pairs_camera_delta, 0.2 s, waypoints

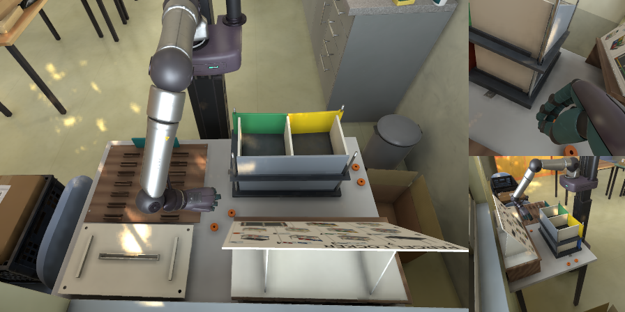R -82 138 929, 20 23 95, 98 -14 -17, 0, tips 15 42 124, 24 52 125, 6 52 125, -10 40 65, -22 39 59. Base. Camera 917, -6 -57 -82

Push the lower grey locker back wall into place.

position x=+7 y=-4 z=+2 rotation rx=+11.3 ry=+4.1 rz=-0.7 grip=+1 thumb thumb_x=+0 thumb_y=+8 thumb_z=-3 index index_x=-2 index_y=-5 index_z=-1 middle middle_x=+0 middle_y=-5 middle_z=-1 ring ring_x=+0 ring_y=+0 ring_z=-3 little little_x=+1 little_y=+0 little_z=-3 | base forward=+0 left=+0 turn_left=+0.0
